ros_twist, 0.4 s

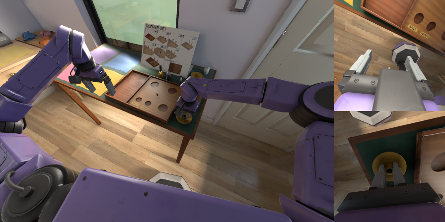R 476 -16 34, 0 0 -100, 24 97 0, 23. L 441 387 185, 0 0 -100, 0 -100 0, 94. Base. Head 11 54. Camera 122 14 554, 57 11 -81, 19 -98 0

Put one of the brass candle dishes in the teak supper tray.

right_twist: {linear: {x: 0.000, y: 0.001, z: 0.040}, angular: {x: 0.00, y: 0.00, z: 0.00}}
right_gripper: {position: 0.000}
left_twist: {linear: {x: 0.000, y: 0.000, z: 0.000}, angular: {x: 0.00, y: 0.00, z: 0.00}}
left_gripper: {position: 0.094}
cmd_vel: {linear: {x: 0.000, y: 0.000}, angular: {z: 0.000}}
head: {pan: 0.00, tilt: 0.00}
